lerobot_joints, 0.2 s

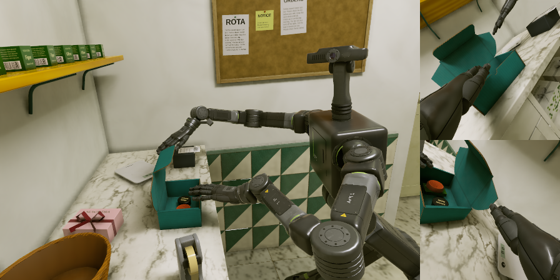R joints 88 41 -68 72 95 -56 -19, 653 -183 125, 17 17 -97, 68 69 24, 30, tips 55 104 74, 27 144 97, 4 153 102, -18 144 98, -39 121 88. L joints 76 60 -84 131 19 -51 70, 484 127 46, 42 -19 -89, -81 36 -46, 29, tips 56 -104 74, 27 -143 97, 4 -153 102, -18 -145 97, -39 -120 89. Torso joints 243. Base. Camera 420 964 608, 7 -94 -34, -100 -5 -7
{"right_j1.pos": 88.0, "right_j2.pos": 41.0, "right_j3.pos": -68.0, "right_j4.pos": 72.5, "right_j5.pos": 94.9, "right_j6.pos": -56.2, "right_j7.pos": -19.4, "right_grip.pos": 31, "right_thumb_x.pos": 55.5, "right_thumb_y.pos": 103.6, "right_thumb_z.pos": 74.4, "right_index_x.pos": 26.9, "right_index_y.pos": 143.5, "right_index_z.pos": 96.8, "right_middle_x.pos": 4.0, "right_middle_y.pos": 153.1, "right_middle_z.pos": 102.1, "right_ring_x.pos": -17.9, "right_ring_y.pos": 144.4, "right_ring_z.pos": 97.6, "right_little_x.pos": -39.3, "right_little_y.pos": 121.0, "right_little_z.pos": 87.8, "left_j1.pos": 76.1, "left_j2.pos": 59.7, "left_j3.pos": -83.7, "left_j4.pos": 131.5, "left_j5.pos": 18.7, "left_j6.pos": -51.3, "left_j7.pos": 69.7, "left_grip.pos": 31, "left_thumb_x.pos": 55.8, "left_thumb_y.pos": -103.7, "left_thumb_z.pos": 74.2, "left_index_x.pos": 27.1, "left_index_y.pos": -143.0, "left_index_z.pos": 97.1, "left_middle_x.pos": 4.1, "left_middle_y.pos": -153.3, "left_middle_z.pos": 101.6, "left_ring_x.pos": -17.8, "left_ring_y.pos": -145.2, "left_ring_z.pos": 97.0, "left_little_x.pos": -39.2, "left_little_y.pos": -119.7, "left_little_z.pos": 89.2, "t1.pos": 242.7, "forward.pos": 0.0, "left.pos": 0.0, "turn_left.pos": 0.0}

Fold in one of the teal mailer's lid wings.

{"right_j1.pos": 88.0, "right_j2.pos": 40.9, "right_j3.pos": -68.1, "right_j4.pos": 72.4, "right_j5.pos": 94.8, "right_j6.pos": -56.2, "right_j7.pos": -19.3, "right_grip.pos": 31, "right_thumb_x.pos": 56.0, "right_thumb_y.pos": 104.0, "right_thumb_z.pos": 74.4, "right_index_x.pos": 27.1, "right_index_y.pos": 143.4, "right_index_z.pos": 96.9, "right_middle_x.pos": 4.5, "right_middle_y.pos": 153.5, "right_middle_z.pos": 101.8, "right_ring_x.pos": -17.5, "right_ring_y.pos": 144.0, "right_ring_z.pos": 97.9, "right_little_x.pos": -40.3, "right_little_y.pos": 123.0, "right_little_z.pos": 84.9, "left_j1.pos": 69.3, "left_j2.pos": 60.3, "left_j3.pos": -83.6, "left_j4.pos": 129.3, "left_j5.pos": 8.5, "left_j6.pos": -46.1, "left_j7.pos": 72.8, "left_grip.pos": 31, "left_thumb_x.pos": 55.8, "left_thumb_y.pos": -103.6, "left_thumb_z.pos": 74.3, "left_index_x.pos": 27.7, "left_index_y.pos": -143.0, "left_index_z.pos": 96.5, "left_middle_x.pos": 4.4, "left_middle_y.pos": -152.5, "left_middle_z.pos": 102.3, "left_ring_x.pos": -17.8, "left_ring_y.pos": -145.1, "left_ring_z.pos": 97.2, "left_little_x.pos": -39.6, "left_little_y.pos": -122.9, "left_little_z.pos": 84.9, "t1.pos": 242.7, "forward.pos": -0.1, "left.pos": 0.0, "turn_left.pos": 0.0}
